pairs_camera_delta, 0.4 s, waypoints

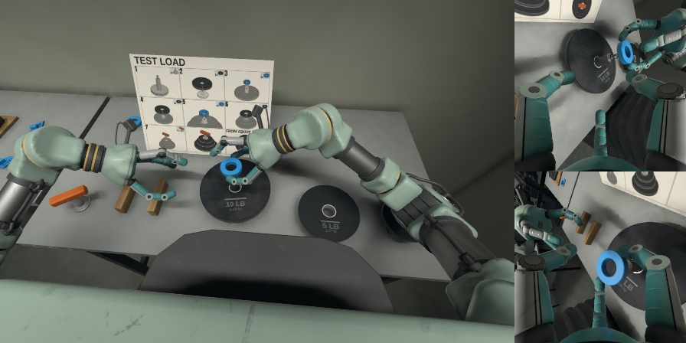R -72 -23 574, -80 28 53, 59 49 64, 68, tips 0 -47 146, 34 19 148, -34 19 148. L -208 5 568, 80 20 56, 57 -54 -62, 84, tips 0 50 147, 43 -24 146, -43 -25 147. Base. Head 5 56. Camera 625, 0 -56 -83

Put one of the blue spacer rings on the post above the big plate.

R: position x=+1 y=+22 z=+32 rotation rx=+0.0 ry=+0.4 rz=-0.3 grip=-15 thumb thumb_x=+0 thumb_y=+0 thumb_z=+0 index index_x=-4 index_y=-1 index_z=-1 middle middle_x=+3 middle_y=-1 middle_z=+0 | L: position x=+0 y=+0 z=+0 grip=+1 thumb thumb_x=+0 thumb_y=+0 thumb_z=+0 index index_x=+0 index_y=+0 index_z=+0 middle middle_x=+0 middle_y=+0 middle_z=+0 | base forward=+0 left=+0 turn_left=+0.0 | head pan=+0.0 tilt=-0.1
